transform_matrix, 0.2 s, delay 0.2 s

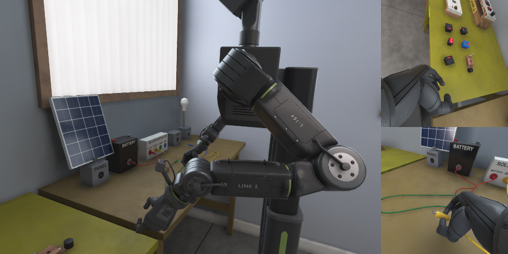R 286 -208 51, -9 55 -83, 99 -5 -14, 2, tips 15 28 90, 15 48 91, 6 38 52, -8 36 47, -18 35 42. L 281 320 127, 72 -55 -43, -14 -72 68, 12, tips 14 -22 90, 14 -57 92, 5 -36 63, -8 -34 55, -18 -33 50. Base. Camera 41 816 477, 23 -95 -21, -97 -24 4
right matrix: 0.116 0.990 -0.085 0.286 0.831 -0.050 0.554 -0.208 0.544 -0.135 -0.828 0.051; gripper: 0.002; thumb: 0.015 0.028 0.090; index: 0.015 0.048 0.091; middle: 0.006 0.038 0.052; ring: -0.008 0.036 0.047; little: -0.018 0.035 0.042
left matrix: 0.681 -0.142 0.718 0.281 0.428 -0.718 -0.548 0.320 0.594 0.681 -0.428 0.127; gripper: 0.012; thumb: 0.014 -0.022 0.090; index: 0.014 -0.057 0.092; middle: 0.005 -0.036 0.063; ring: -0.008 -0.034 0.055; little: -0.018 -0.033 0.050
base: 0.000 0.000 0.000

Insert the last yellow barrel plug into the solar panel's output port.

right matrix: 0.423 0.906 0.008 0.350 0.699 -0.332 0.633 -0.159 0.576 -0.262 -0.774 0.052; gripper: 0.000; thumb: 0.016 0.038 0.085; index: 0.017 0.038 0.086; middle: 0.006 0.038 0.053; ring: -0.008 0.036 0.046; little: -0.018 0.035 0.043
left matrix: 0.681 -0.142 0.718 0.281 0.429 -0.717 -0.549 0.320 0.593 0.682 -0.428 0.127; gripper: 0.013; thumb: 0.014 -0.021 0.091; index: 0.015 -0.057 0.092; middle: 0.006 -0.036 0.063; little: -0.018 -0.033 0.049
